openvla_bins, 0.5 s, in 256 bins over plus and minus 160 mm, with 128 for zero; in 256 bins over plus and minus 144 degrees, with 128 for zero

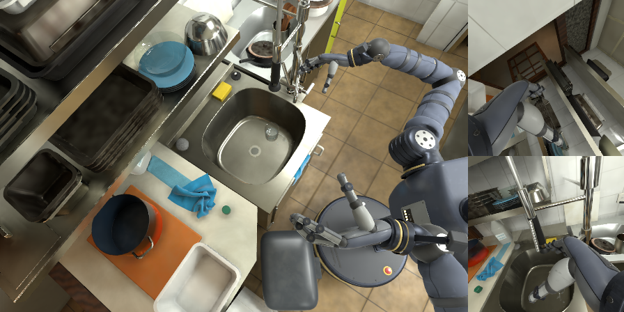R 288 -277 997, -53 71 45, -66 -69 31, 96, tips 15 -12 123, 21 104 125, 4 107 126, -12 106 122, -28 101 104. L 163 80 510, -64 -75 17, 76 -62 19, 96, tips 15 12 123, 21 -106 124, 4 -106 125, -13 -107 122, -28 -104 102. Camera 2018, -10 -36 -93

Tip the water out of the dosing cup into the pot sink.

121 189 151 137 137 121 255 128 128 128 128 128 128 128 128 128 128 128 128 128 128 128 128 128 128 128 128 128 255 128 128 128 128 128 128 128 128 128 128 128 128 128 128 128
